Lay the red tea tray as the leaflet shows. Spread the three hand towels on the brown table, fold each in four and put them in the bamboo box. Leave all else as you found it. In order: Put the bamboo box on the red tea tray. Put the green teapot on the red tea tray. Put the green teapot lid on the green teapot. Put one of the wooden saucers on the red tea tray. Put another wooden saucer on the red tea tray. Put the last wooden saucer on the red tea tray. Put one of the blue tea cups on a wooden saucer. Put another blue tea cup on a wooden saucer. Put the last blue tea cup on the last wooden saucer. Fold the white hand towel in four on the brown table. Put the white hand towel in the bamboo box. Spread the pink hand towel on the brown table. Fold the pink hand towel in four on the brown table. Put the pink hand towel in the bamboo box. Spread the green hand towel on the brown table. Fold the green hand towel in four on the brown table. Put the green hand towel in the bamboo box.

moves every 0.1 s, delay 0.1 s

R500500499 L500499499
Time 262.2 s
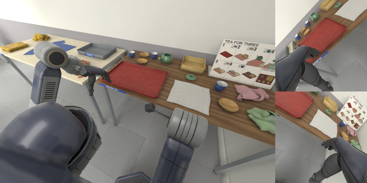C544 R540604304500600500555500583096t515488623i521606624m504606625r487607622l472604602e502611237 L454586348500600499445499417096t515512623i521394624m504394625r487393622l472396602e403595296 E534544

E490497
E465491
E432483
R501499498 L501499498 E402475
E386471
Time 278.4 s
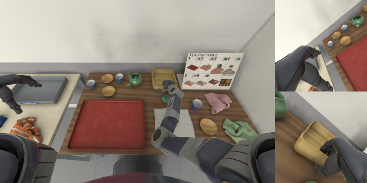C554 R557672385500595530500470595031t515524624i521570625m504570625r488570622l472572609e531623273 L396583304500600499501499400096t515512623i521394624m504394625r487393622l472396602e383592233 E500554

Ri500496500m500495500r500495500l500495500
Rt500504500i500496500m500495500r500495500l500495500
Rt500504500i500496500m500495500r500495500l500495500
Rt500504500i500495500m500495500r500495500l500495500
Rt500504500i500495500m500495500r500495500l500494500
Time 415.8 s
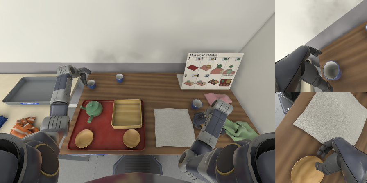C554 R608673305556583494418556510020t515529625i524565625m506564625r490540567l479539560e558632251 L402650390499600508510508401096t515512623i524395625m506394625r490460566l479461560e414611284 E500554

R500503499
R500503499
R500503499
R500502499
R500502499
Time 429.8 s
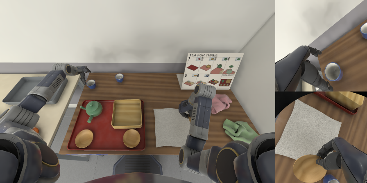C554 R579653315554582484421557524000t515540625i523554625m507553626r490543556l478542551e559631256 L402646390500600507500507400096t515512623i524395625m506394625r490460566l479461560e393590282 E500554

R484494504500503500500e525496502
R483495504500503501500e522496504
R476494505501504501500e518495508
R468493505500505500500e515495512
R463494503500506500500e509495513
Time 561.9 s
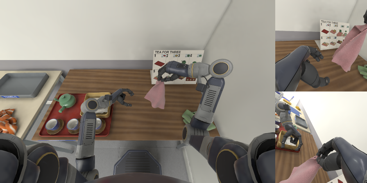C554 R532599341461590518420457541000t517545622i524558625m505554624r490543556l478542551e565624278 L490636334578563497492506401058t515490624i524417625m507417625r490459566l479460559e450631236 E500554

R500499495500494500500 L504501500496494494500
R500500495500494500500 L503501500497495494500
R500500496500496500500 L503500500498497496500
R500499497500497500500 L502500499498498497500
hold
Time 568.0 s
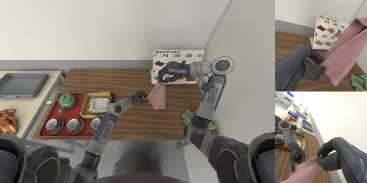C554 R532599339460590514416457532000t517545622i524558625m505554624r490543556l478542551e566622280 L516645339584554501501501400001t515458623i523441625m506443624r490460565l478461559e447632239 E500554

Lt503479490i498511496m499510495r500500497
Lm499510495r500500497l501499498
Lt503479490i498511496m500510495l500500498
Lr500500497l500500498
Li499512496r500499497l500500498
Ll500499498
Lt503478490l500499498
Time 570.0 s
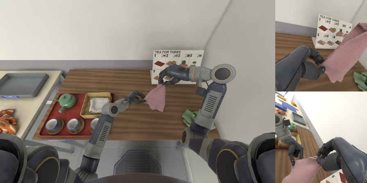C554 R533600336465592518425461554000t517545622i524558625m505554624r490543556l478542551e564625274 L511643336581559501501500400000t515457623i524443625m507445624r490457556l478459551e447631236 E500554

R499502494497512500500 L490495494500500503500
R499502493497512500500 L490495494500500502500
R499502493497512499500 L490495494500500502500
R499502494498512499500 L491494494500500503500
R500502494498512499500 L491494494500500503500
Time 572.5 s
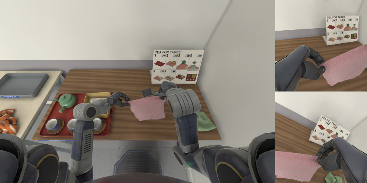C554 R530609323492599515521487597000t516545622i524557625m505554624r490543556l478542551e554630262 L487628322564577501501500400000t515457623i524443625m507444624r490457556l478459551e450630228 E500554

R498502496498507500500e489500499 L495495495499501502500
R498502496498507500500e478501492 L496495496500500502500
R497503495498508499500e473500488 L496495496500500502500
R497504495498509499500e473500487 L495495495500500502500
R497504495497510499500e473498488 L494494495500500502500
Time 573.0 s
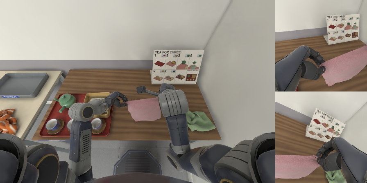C554 R529611321494599513536490593000t516545622i524557625m505554624r490543556l478542551e546630260 L484626320561579501501500400000t515457623i524443625m507444624r490457556l478459551e450630229 E500554

R497504495497511499500e473497488 L494493494500500502500
R497504494497512499500e474496487 L494493494500500503500
R497505494497513499500e475495488 L494492494500500503500
R496504494497513499500e477494488 L494492494500500503500
R496504494497512499500e478493489 L494493494
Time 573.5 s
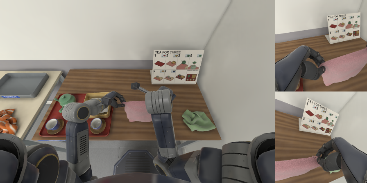C554 R527614318498600507557495582000t516545622i524557625m505554624r490543556l478542551e532628253 L481622317557582501501500400000t515457622i524443625m507444624r490457556l478459551e450631231 E500554

R496505494497512499500e479493490 L495493494500500502500
R496505494497512499500e480493490 L495492494500500503500
R497504495497511500500e482492492 L496492494500500503500
R498503496498510500500e485493493 L497494495500500502500
R499503496498507499500e488495495 L498495496
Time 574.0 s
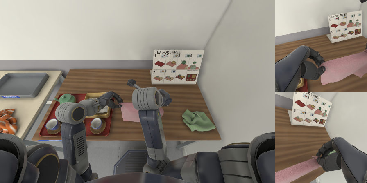C554 R525616316500600502572498569000t516545622i524556625m505554624r490543556l478542551e521625248 L478619315554584501501500400000t515457622i524443625m507444624r490457556l478459551e450631233 E500554

R499502497498505499500e492496497 L498496497500501501500
R500501498499503500500
L500499499500500501500
hold
hold
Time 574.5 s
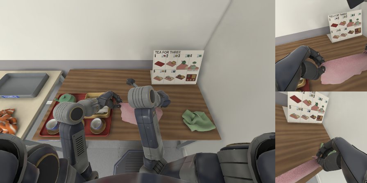C554 R524618315501600500578500563000t516545622i524556625m505554624r490543556l478542551e518623246 L477618314552585501501500400000t515457622i524443625m507444624r490457556l478459551e450631235 E500554

L500499499
R501499499
hold
hold
hold
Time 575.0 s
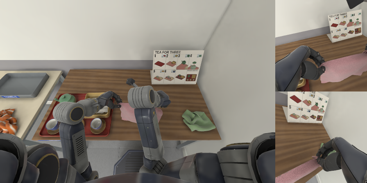C554 R524618314501600500578500563000t516545622i524556625m505554624r490543556l478542551e518623246 L477618314552585500501500400000t515457622i524443625m507444624r490457556l478459551e450631235 E500554

hold
hold
hold
hold
hold
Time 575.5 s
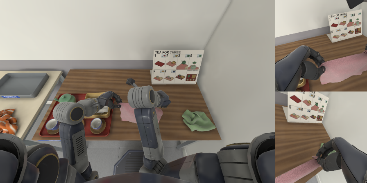C554 R524618314501600500578500563000t516545622i524556625m505554624r490543556l478542551e518623246 L477618314552585500501500400000t515457622i524443625m507444624r490457556l478459551e450631235 E500554

hold
hold
hold
hold
hold
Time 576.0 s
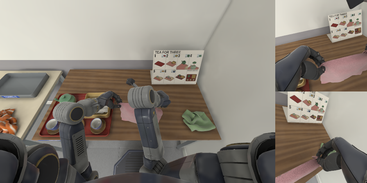C554 R524618314501600500578500563000t516545622i524556625m505554624r490543556l478542551e518623246 L477618314552585500501500400000t515457622i524443625m507444624r490457556l478459551e450631235 E500554

hold
hold
hold
hold
hold
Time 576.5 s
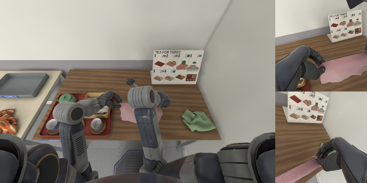C554 R524618314501600500578500563000t516545622i524556625m505554624r490543556l478542551e518623246 L477618314552585500501500400000t515457622i524443625m507444624r490457556l478459551e450631235 E500554

hold
hold
R502503500e500501497 L500503500
R502507500e501501494 L500507500
R501510500e503502492 L500511501
R501513502e507503493 L500514502500500499500
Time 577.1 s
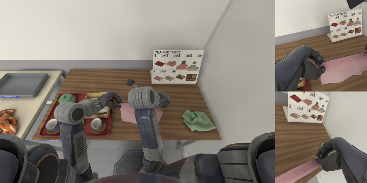C554 R524620315500600500578500563000t516545622i524556625m505554624r490543556l478542551e518623245 L477620314552585500501500400000t515457622i524443625m507444624r490457556l478459551e450631233 E500554

R501516505e510505496 L500516504
R501517507e510505498 L500517507500500500500
R501517509500501501500 L500517510
R501516510 L500517511499500501500
R501515511501501500500 L500517511
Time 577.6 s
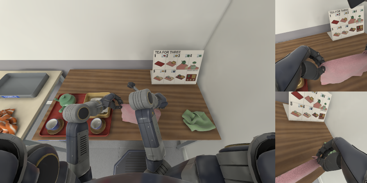C554 R524628319500600500578500562000t516545622i524556625m505554624r490543556l478542551e521625243 L477629318552585500501499400000t515457622i524443625m507444624r490457556l478459551e451630229 E500554

R501515511 L500516511
R502515512 L500515512500500500500
R501514513500501500500 L500514513499500501500
R501514513 L501514514
R501513514 L500514514
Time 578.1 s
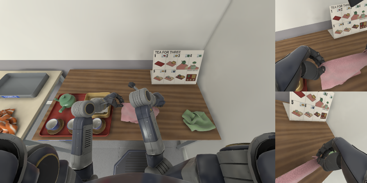C554 R524637325500600500579500561000t516545622i524556625m505554624r490543556l478542551e522625244 L477637325551586498500497400000t515457622i524443625m507444624r490457556l478459551e450631232 E500554

R501513514501501500500 L500513514499500501500
R501513514 L500513514
R501513514500501500500 L501514515
R501513514 L501514514
R501513514 L500513514499500501500
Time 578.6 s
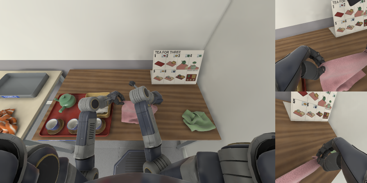C554 R524643332501600500580500560000t516545622i524556625m505554624r490543556l478542551e521625247 L477644332550586496500496400000t515457622i524443625m507444624r490457556l478459551e449632237 E500554

R501512514501501501500 L500514514
R501512514 L500513515
R501513515500501500500 L501513514499499501500
R501513515500501500500 L501513514
R501512515501501500500 L500514514
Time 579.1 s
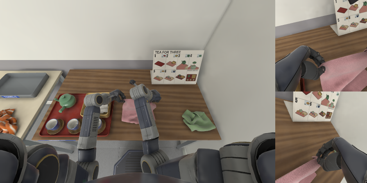C554 R523651341500600499581500558000t516545622i524556625m505554624r490543556l478542551e519623251 L477652341549587495501493400000t515457622i524443625m507444624r490457556l478459551e448632243 E500554

R501512514501501500500 L500513514499500501500
R501512514 L500513514
R501512514500501500500 L501513514
R501512514 L501513514500500501500
R500512514501501500500 L500513514499500501500
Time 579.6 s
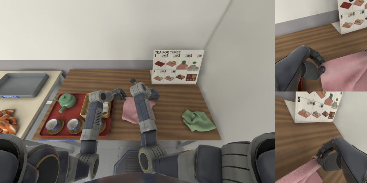C554 R523658349500600500582500557000t516545622i524556625m505554624r490543556l478542551e516621257 L477660349548587493501492400000t515457622i524443625m507444624r490457556l478459551e447632250 E500554

R500512514501502500500 L500512514e494498515
R501512514 L500512514499500501500
R500511514 L500513514
R500511514501501500500 L501512514499500501500
R501511515 L501512514
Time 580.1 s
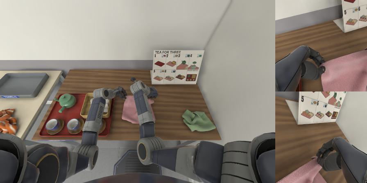C554 R523665358501600500584500555000t516545622i524556625m505554624r490543556l478542551e515618264 L477668358547588491501490401000t515457622i523443625m507444624r490457556l478459551e445631258 E500554

R501511515500502501500 L501512515499500501500
R500510515 L500512515
R500510515500501500500 L500511515499500501500
R500510515501501500500 L501511514
R501510515501502500500 L501511515499500501500
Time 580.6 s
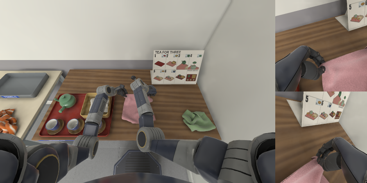C554 R523671366500600500585500553000t516545622i524556625m505554624r490543556l478542551e514614273 L477675366545588489500487401000t515457622i523443625m507444624r490457556l478459551e444628267 E500554

R501510514 L500512514
R500508512500501500500 L500510512499500501500
R500507510 L500508510
R500504507 L501505507
R501503504 L501503504
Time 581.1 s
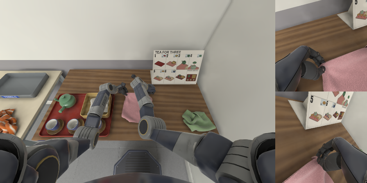C554 R523677373500600500586500551000t516545622i524556625m505554624r490543556l478542551e516610282 L477680373544589487500485401000t515457623i523443625m507445624r490457556l478459551e443625276 E500554

R501501501501501500500 L500501501
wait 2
R501499499
hold
L501499499
L502498499
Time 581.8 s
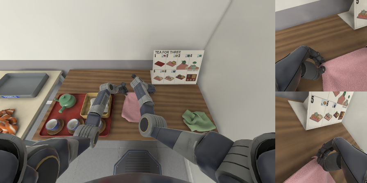C554 R523677375500600501586499550000t516545622i524556625m505554624r490543556l478542551e516609285 L477681374544589487500485401000t515457623i523443625m507444624r490457556l478459551e443624277 E500554

hold
L501499499
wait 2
R501499501501499500500 L501499501
R501498503503499500500 L501499504502500500500
R501498506505499500500 L501499507504500501500
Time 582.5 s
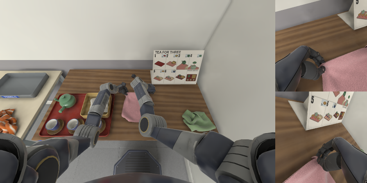C554 R523677375500600501586499551000t516545622i524556625m505554624r490543556l478542551e517609285 L477681374544589487500485401000t515457623i523443625m507445624r490457556l478459551e444624278 E500554

R501497508506498500500 L501500509504500501500
R502497510507498500500 L502500511505500500500
R502497512509498500500 L502499512506500500500
R502497512509498500500 L502499512506500500500
R502497511509498500500 L501500512506500500500
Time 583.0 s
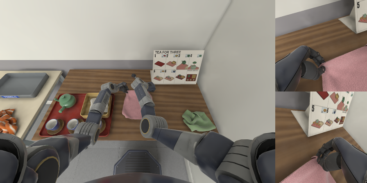C554 R523676381500599513584493553000t516545622i524556625m505554624r490543556l478542551e518610284 L478681380544590494500494400000t515457622i523443625m507444624r490457556l478459551e444623280 E500554

R502497511509498500500 L502500512506499500500
R502497511508498500500 L502499513506499501500
R502497512508498500500 L502499513506500501500
R502497512509498500500 L501500512506500500500
R502497510508498500500 L501499510505500500500
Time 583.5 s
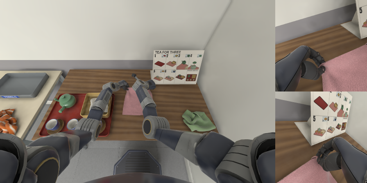C554 R524675389500596528582484554000t516545622i524556625m505554624r490543556l478542551e520612284 L478682388543590504501504400000t515457622i523443625m507444624r490457556l478459551e445621284 E500554

R501498507506498500500 L501499508504500500500
R501498504505499500500 L501499506503500500500
R502498503 L501499503502500500500
R502498501502500500500
R501498499501500500500
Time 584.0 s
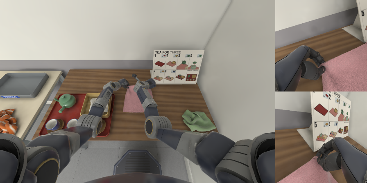C554 R524674393499593538581478555000t516545622i524556625m505554624r490543556l478542551e523613285 L479682393543590510500511401000t515457622i523443625m507444624r490457556l478459551e446618287 E500554

R500499498
hold
Lt503478490
Rt501514494i498490496m501492496r500499502l500499501 Lt502485494i498509497m498508497r500501502l500500501
Rt500500499i499498499m501500500r500499504l500499502 Lt500499499i499502499m499500499r500502506l501502505
Rt499490502i500503500m501505501r500497507l501498507 L500499499t500509502i500497501m499495501r500503507
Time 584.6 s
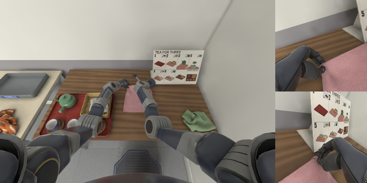C554 R524674393499592539581478554000t516545622i524556625m505554624r490543556l478542551e523613285 L479682393543590510501511401000t515457623i523443625m507444624r490458556l478459551e446618287 E500554

Rt499488502i500504500m501506501r500498508 Lt500511502m500495501r500501507l501502506
Rt498489503m501505501 Lt500511502i501496501m500495501
Rt499495501r500500502l500499502 Lt500505500i500499500m500498500r500499503l500500503
Rt500499500m499500500r500500501l500500501 Lt500501500r500500502
Rt500499500i500502501m500502500l500500501 Lt500502500i500497500m500498500
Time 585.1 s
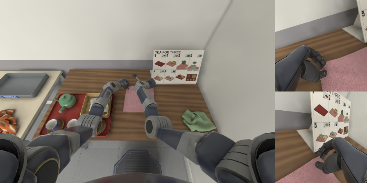C554 R524674394499592539581478554014t515532625i524561625m507561625r490540565l479539558e523613285 L479682393543590510501511401015t515469625i524439626m506438625r490460565l479461559e446618288 E500554

R500498499i500502500m500502500
Lm500498500
hold
Rt500497500i500503500m500503500 Lt500503500i500497500m500496500
L500499499
Lt500503500
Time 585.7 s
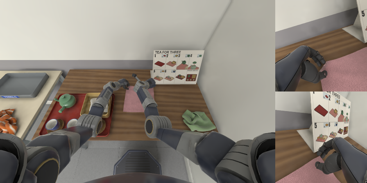C554 R524673394499592539581478554018t515531625i524563625m507563625r490540566l479539559e523613285 L479682393543590510501511401020t515471625i524435626m506436625r490460566l479461560e446618288 E500554

hold
R500499498t500497500i500503500m500503500 Lt500503500i500497500m500497500
Lt500503500i500496500m500497500
Ri500503500m500503500
R501498499
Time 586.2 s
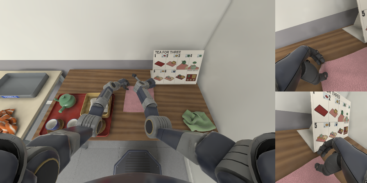C554 R524673393499592539581478554026t514526625i524568625m507568625r490540566l479539559e523613285 L478682394543590510501511401030t515476625i524430626m506430625r490460566l479461560e446618288 E500554

Rt501497500i500503500m500503500 Lt500503500i500498500m500497500
Rt501496500i500503500 L500499499t500504500i500497500m500496500
Lm500497500
hold
Rt500497500i500503500m500503500 Lt500503500i500497500m500498500
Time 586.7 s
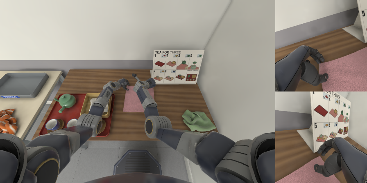C554 R524673394499592539581478554033t515523625i524571625m507571626r490540566l479539559e523613285 L478682394543590510501511401037t515479625i524427626m506426625r490460566l479461560e446618288 E500554

R500499498 L500498499t500504500i500497500m500497500
Rm500503500
hold
L501499499
hold
hold
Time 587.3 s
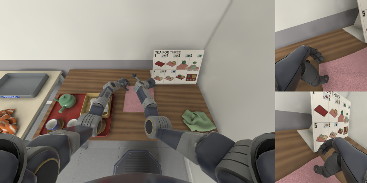C554 R524673393499592539581478554039t515520625i524574625m507575626r490540566l479539559e523613284 L478682394543590510501511401044t515483625i524424626m507423625r490460566l479461560e446618288 E500554

hold
R500498499
Rt500499500i500501500 Li500499500
R501495498 L500496498
R502491497t500497500i500502500m500502500 L499493498m500499500
R502487496t500498500e494501495 L499489498t500501500
R502485495500499500500t500498500i500502500 L499486497501500500500i500498500m500498500
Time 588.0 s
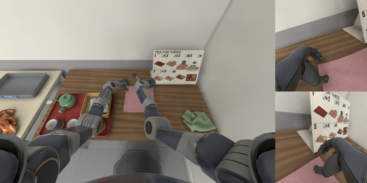C554 R524671393499592539581478554041t515519625i524575625m507575626r490540566l479539559e522613283 L478681394543590510501511401045t515484625i524423626m507423625r490460566l479461560e446618287 E500554

R503485493499496499500 L499484497
R504487491497492499500 L498483496t501502500m500498500
R506491489496489499500 L498483495
R507493488497488498500t500499500m500501500 L498485493499500501500
R507494487497487498500 L499487491499500503500
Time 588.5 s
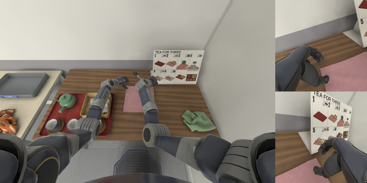C554 R525665390497593536576479562045t515517625i524577625m507576626r490540566l479539559e520617276 L477673393543589511501512401049t515485625i524421626m507421625r490460566l479461560e444621284 E500554

R507495487496487498500 L499488489499501505500
R507494488496487498500 L499490486499502506500
R507494488496487498500t500499500i500501500 L499490485499502506500
R507495487496487498500 L499491484498501506500
R507495487496487498500 L499491484498501506500
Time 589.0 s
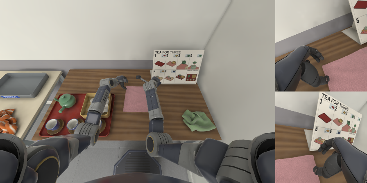C554 R528662384493596528558481579046t515516625i524577625m507577626r490540566l479539559e524622268 L476667387536593509498510401050t515486625i524421626m507420625r490460566l479461560e444624279 E500554

R507494488496487498500 L499492484499502505500
R507494488496487498500m500501500 L499492485499502505500
R506495488496486498500 L499491485498501506500
R506495487495486498500e505502499 L499491484498501506500
R506494487496487498500 L499492484499502506500
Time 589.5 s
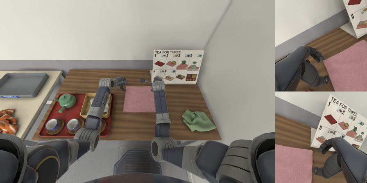C554 R532660377491598519536486592047t515516625i524578625m507578626r490540566l479539559e530625265 L474663379527596506495507400050t515486625i524421626m507420625r490460566l479461560e444626273 E500554

R506494488496487498500t500499500i500501500 L498492484499502506500
R506494488496487498500 L498492484498501506500
R506495488496487498500 L499491484498501505500
R506495488496487498500 L499492484498502505500
R506494488496487498500m500501500 L498492485499502506500
